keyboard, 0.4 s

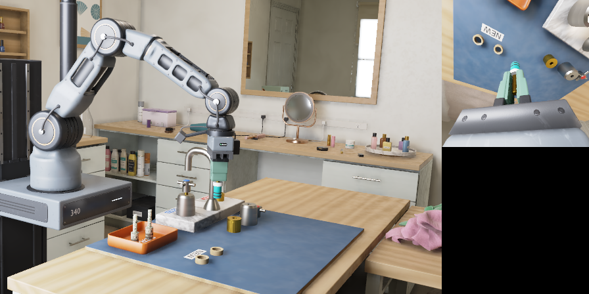R 8 277 1314, 0 100 -1, -15 1 99, 9. Base. Camera 470, 1 15 99, 100 -5 0

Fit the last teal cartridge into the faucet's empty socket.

> d20 r28 w87 x9
